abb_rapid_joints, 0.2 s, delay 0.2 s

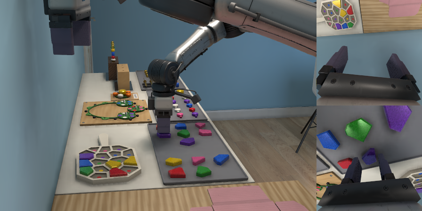R joints 90 53 -115 106 -97 66 -133, 485 -296 888, 0 1 -100, -13 99 1, 41. L joints 111 21 -97 69 108 -97 48, 614 120 1211, 0 0 -100, 0 100 0, 94. Torso joints 430. Base. Camera 333 907 1345, 13 -94 -31, -99 -14 0
T_ROB_R: MoveAbsJ [90.0,53.5,-114.6,106.0,-96.9,66.2,-133.4], vmax, fine, tool0;
T_ROB_R: g_MoveTo 41.4;
T_ROB_L: MoveAbsJ [111.1,21.1,-97.5,69.5,108.3,-97.1,48.2], vmax, fine, tool0;
T_ROB_L: g_MoveTo 94.0;
Set_torso [430.2];
Set_base [0.0,0.0,0.0];

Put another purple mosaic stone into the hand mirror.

T_ROB_R: MoveAbsJ [89.8,53.3,-114.7,105.8,-97.1,66.1,-133.2], vmax, fine, tool0;
Set_base [0.0,-0.2,0.0];
